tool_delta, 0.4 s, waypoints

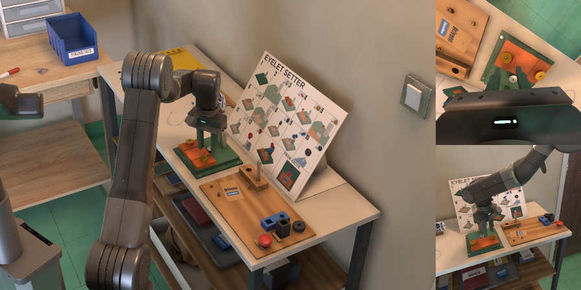R -28 1066 1439, -1 100 0, -88 -1 47, 33. Base. Camera 1136, 0 59 81, 100 0 0

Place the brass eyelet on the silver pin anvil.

R510473502500500448500 B500500500
